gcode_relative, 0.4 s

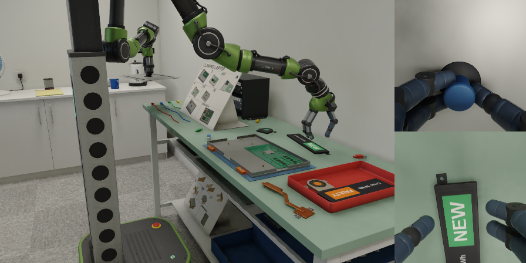R 623 -448 68, 0 0 -100, -98 19 0, 51, tips 0 -34 146, 12 33 147, -12 33 147. L 236 469 212, 0 0 -100, -8 100 0, 12, tips 0 16 144, 12 -13 146, -12 -12 145. Base. Camera -208 -1297 423, 37 88 -30, 92 -39 -1

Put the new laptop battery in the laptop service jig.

T1 G91 G1 X0.1 Y0.4 Z0.1 A0.0 B0.0 C0.0 S50.5
T2 G91 G1 X0.1 Y0.5 Z-0.3 A0.0 B0.0 C0.0 S0.0
M100 (base) 19.0 64.6 0.0
